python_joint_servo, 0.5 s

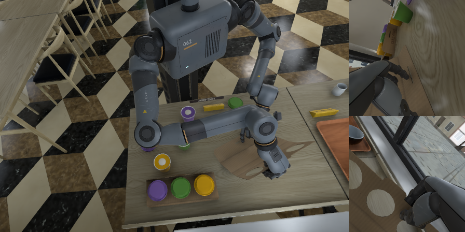R joints 53 38 -59 107 34 -83 68, 593 -29 181, -6 0 -100, 100 5 -6, 0, tips 17 39 123, 24 53 125, 6 52 124, -13 50 122. L joints 2 52 -46 126 37 -38 -41, 429 89 19, 45 -3 -89, -5 100 -6, 56, tips 16 2 124, 28 -96 125, 6 -44 74, -13 -40 66. Torso joints 662. Base. Camera 643 -367 881, -52 19 -83, 50 86 -11
right.servo_j([0.918, 0.668, -1.029, 1.862, 0.589, -1.450, 1.194])
right.gripper.move(0.000)
right.move_thumb(0.017, 0.039, 0.123)
right.move_index(0.024, 0.053, 0.125)
right.move_middle(0.006, 0.052, 0.124)
right.move_ring(-0.013, 0.050, 0.122)
left.servo_j([0.033, 0.905, -0.810, 2.192, 0.646, -0.658, -0.715])
left.gripper.move(0.056)
left.move_thumb(0.016, 0.002, 0.124)
left.move_index(0.028, -0.096, 0.125)
left.move_middle(0.006, -0.044, 0.074)
left.move_ring(-0.013, -0.040, 0.066)
torso.move(0.662)
base.move(0.000, 0.000, 0.000)

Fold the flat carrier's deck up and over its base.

right.servo_j([0.754, 0.665, -1.211, 1.815, -0.030, -1.221, 1.423])
right.move_thumb(0.019, 0.054, 0.118)
right.move_index(0.023, 0.043, 0.121)
right.move_middle(0.006, 0.049, 0.122)
right.move_ring(-0.013, 0.046, 0.120)
left.servo_j([0.032, 0.908, -0.813, 2.176, 0.662, -0.640, -0.727])
left.gripper.move(0.059)
left.move_thumb(0.021, 0.005, 0.124)
